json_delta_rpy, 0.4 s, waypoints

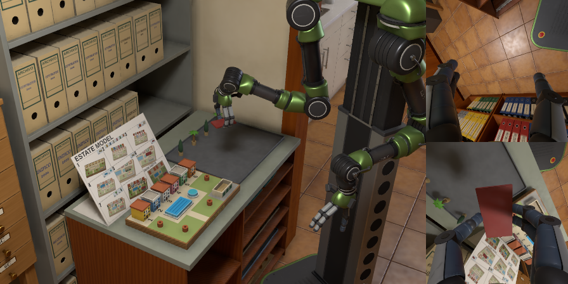R 275 -435 1032, -1 -1 -100, 4 100 -1, 47, tips 0 -32 145, 12 32 147, -12 32 146. L 235 216 923, 43 0 -90, -90 1 -43, 126, tips 0 75 145, 12 -74 147, -12 -74 147. Base. Camera 1261 1211 2095, -42 -74 -52, -87 49 0

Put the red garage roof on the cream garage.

{"right": {"position": {"x": 74.2, "y": 117.3, "z": -38.4}, "rotation": {"roll": 0.4, "pitch": -0.4, "yaw": 24.0}, "grip": 0.26, "thumb": {"thumb_x": 0.0, "thumb_y": 11.4, "thumb_z": -2.4}, "index": {"index_x": 0.0, "index_y": -9.0, "index_z": -1.7}, "middle": {"middle_x": 0.0, "middle_y": -9.3, "middle_z": -1.7}}, "left": {"position": {"x": 0.0, "y": -0.3, "z": 0.1}}, "base": {"forward": 0.1, "left": 0.0, "turn_left": 0.0}}
